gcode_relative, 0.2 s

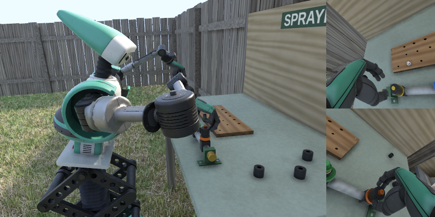R 462 -81 125, 2 -4 -100, 99 -12 2, 37, tips 14 20 125, 24 71 125, 6 72 126, -10 42 57, -22 41 52. L 459 476 213, 0 -1 -100, -92 -38 0, 30, tips 15 -24 124, 24 -69 126, 6 -69 126, -10 -40 66, -22 -39 60. Base. Camera 217 -891 485, 9 95 -31, 99 -11 -5

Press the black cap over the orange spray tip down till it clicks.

T1 G91 G1 X0.0 Y0.0 Z0.0 A0.0 B0.0 C0.0 S39.4
T1 M100 (thumb) 1.0 1.2 0.0
T1 M100 (index) 0.0 1.2 0.0
T1 M100 (ring) 0.1 -2.4 0.8
T1 M100 (little) 0.2 -0.5 4.4
T2 G91 G1 X0.0 Y0.0 Z0.0 A0.0 B0.0 C0.0 S29.7
